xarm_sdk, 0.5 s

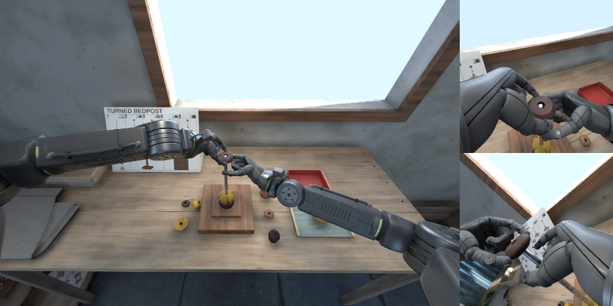R 518 13 1035, -4 100 0, 100 4 0, 29, tips 13 11 105, 13 69 106, 5 37 63, -8 34 55, -18 32 50. L 520 16 1072, -1 -61 -79, -100 2 0, 27, tips 12 -11 104, 13 -65 105, 5 -37 54, -8 -33 49, -18 -34 44. Base. Head 0 42. Camera 138 0 1432, 74 0 -67, 0 -100 0
right.set_servo_cartesian([518.5, 12.9, 1034.9, 38.5, -89.7, -126.2])
right.set_gripper_position(308)
right.move_thumb(12.9, 10.9, 105.0)
right.move_index(13.0, 68.7, 105.9)
right.move_middle(5.3, 36.5, 62.8)
right.move_ring(-8.2, 34.2, 55.1)
right.move_little(-17.5, 32.5, 49.9)
left.set_servo_cartesian([520.3, 15.6, 1071.9, -179.9, -37.6, -91.1])
left.set_gripper_position(288)
left.move_thumb(12.5, -10.7, 104.2)
left.move_index(12.8, -64.5, 105.4)
left.move_middle(5.3, -36.7, 54.2)
left.move_ring(-7.8, -33.5, 48.7)
left.move_little(-17.7, -33.7, 44.0)
base.move(0.0, 0.0, 0.0)
head.move(0.0, 42.1)

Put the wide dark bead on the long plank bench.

right.set_servo_cartesian([520.7, -23.0, 1000.3, 176.7, -82.8, -264.7])
right.set_gripper_position(611)
right.move_thumb(12.8, -8.5, 104.1)
right.move_index(13.0, 87.7, 104.1)
right.move_middle(5.2, 37.0, 61.9)
right.move_ring(-8.2, 34.2, 54.7)
right.move_little(-17.2, 32.5, 49.9)
left.set_servo_cartesian([538.6, 42.8, 1117.2, -179.1, -37.6, -88.5])
left.set_gripper_position(134)
left.move_thumb(12.6, -20.5, 103.3)
left.move_index(13.4, -55.2, 103.3)
left.move_middle(5.3, -37.4, 53.0)
left.move_ring(-8.8, -35.1, 47.2)
left.move_little(-17.7, -34.7, 42.8)
base.move(-0.1, 0.2, 0.0)
head.move(-0.1, 42.1)
